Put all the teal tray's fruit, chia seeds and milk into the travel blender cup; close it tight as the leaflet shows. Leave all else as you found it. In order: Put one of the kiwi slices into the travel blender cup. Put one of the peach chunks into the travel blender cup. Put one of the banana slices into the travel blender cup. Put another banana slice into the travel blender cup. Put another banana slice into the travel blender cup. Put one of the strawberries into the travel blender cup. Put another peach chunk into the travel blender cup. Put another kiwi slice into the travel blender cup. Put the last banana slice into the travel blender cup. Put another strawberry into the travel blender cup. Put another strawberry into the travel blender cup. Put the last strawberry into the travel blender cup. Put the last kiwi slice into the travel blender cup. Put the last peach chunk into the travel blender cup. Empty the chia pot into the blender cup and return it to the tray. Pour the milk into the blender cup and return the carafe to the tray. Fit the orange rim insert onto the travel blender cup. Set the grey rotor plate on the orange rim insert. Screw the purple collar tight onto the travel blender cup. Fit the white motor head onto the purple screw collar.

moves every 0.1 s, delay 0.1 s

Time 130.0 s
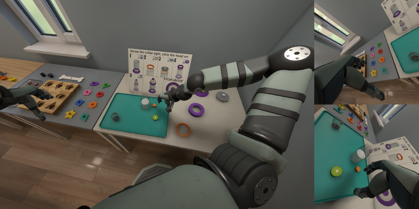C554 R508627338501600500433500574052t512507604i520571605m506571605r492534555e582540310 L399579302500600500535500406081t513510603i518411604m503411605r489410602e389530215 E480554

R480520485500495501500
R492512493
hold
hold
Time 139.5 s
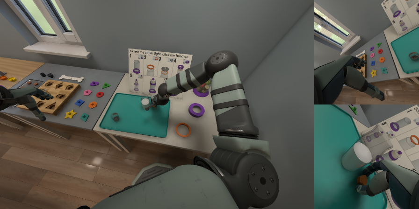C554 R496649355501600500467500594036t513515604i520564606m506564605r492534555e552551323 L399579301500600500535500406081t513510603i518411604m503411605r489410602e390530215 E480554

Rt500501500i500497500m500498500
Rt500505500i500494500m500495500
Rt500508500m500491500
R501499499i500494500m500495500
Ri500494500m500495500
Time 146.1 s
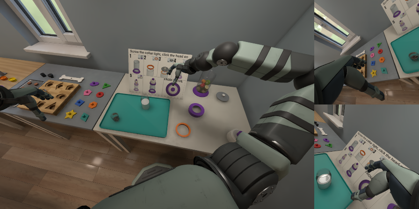C554 R517594359457590496481496598072t512497605i520581606m506582606r492534555e599542296 L399579302500600500535500406081t513510603i518411604m503411605r489410602e389530215 E480554

R456512477498502509500
R456515477498503510500
R457518478498503510500
R458520479498503510500
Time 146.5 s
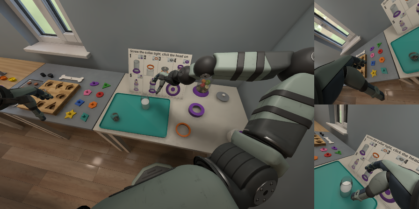C554 R497600349445583495486496599072t512497605i520581606m506582606r492534555e590539303 L399579302500600500535500406081t513510603i518411604m503411605r489410602e389530215 E480554

R459523479498503509500
R460525479499502508500e460508525
R461526480499502507500e456512524
R460526480499502506500e451514522
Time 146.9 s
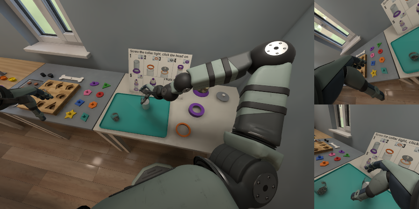C554 R478611340434575495490497599072t512497605i520581606m506582606r492534555e574540313 L399579302500600500535500406081t513510603i518411604m503411605r489410602e389530215 E480554

R460526481499502507500e451518519
R461528481499502508500e451524516
R463529483499503508500e456530513
R465530485498503509500e460535510
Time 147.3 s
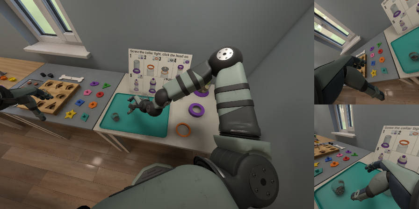C554 R460623332426568496493498600072t512497605i520581606m506582606r492534555e553547322 L399579302500600500535500406081t513510603i518411604m503411605r489410602e390530215 E480554

R472527490498503509500
R482521494499502508500
R492511497500501505500
R499503499500501502500
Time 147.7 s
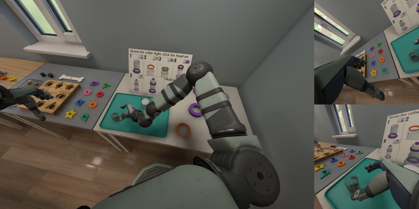C554 R448634328419558498497500600072t512497605i520581606m506582606r492534555e539561325 L399579301500600500535500406081t513510603i518411604m503411605r489410602e390530215 E480554

hold
hold
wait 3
R503499500
hold
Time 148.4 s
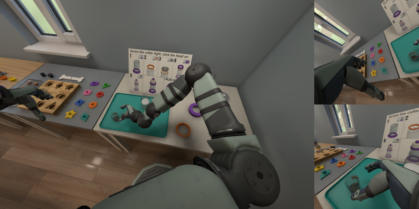C554 R448634328418557498498500600072t512497605i520581606m506582606r492534555e538562325 L399579302500600500535500406081t513510603i518411604m503411605r489410602e390530215 E480554

hold
hold
R495506500t500503500i500498500m499497500
R488512500t500504500i500497500m499496500
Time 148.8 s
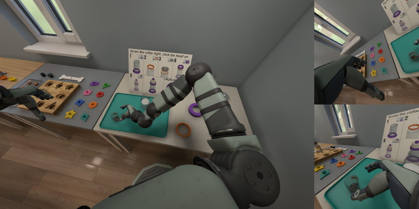C554 R448634329418557498498500600072t512497605i520581606m506582606r492534555e538562325 L399579302500600500535500406081t513510603i518411604m503411605r489410602e390530215 E480554

R482515500
R479515500t500504500i500497500m500496500
R482513499t500504500i500497500m500496500
R488509498
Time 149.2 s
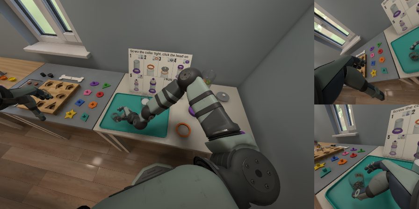C554 R441640329418558498498500600064t512501605i520578606m505578606r492534555e530568324 L399579302500600500535500406081t513510603i518411604m503411605r489410602e390530215 E480554

R495504499i500497500
Rt500503500i500500499m500498500
Rt501500500m500499500
R501499499t500502500i500498500m500498500
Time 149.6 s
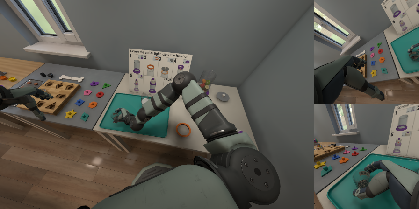C554 R437643329418557498498500600057t512505605i520575605m505574606r492534555e527570323 L399579302500600500535500406081t513510603i518411604m503411605r489410602e390530215 E480554

Rt500504500i500494500m500495500
Rt500508500i500491501m500492500
Rt500510500i500489500m500490500
Rt500510500i500490500m500494500
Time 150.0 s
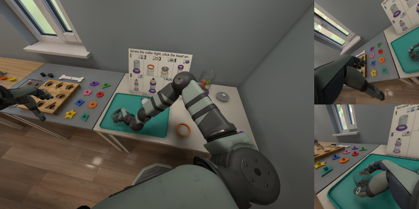C554 R437643329418557498498500600046t513510605i520569606m505568606r492534555e527570323 L399579302500600500535500406081t513510603i518411604m503411605r489410602e390530215 E480554

Rt500503500i500495500m500494500
Rt500501499i500498499m500498499
Rt501506499i499497499m500497499r500500499
Rt501511498i499496499m500497498r500500497
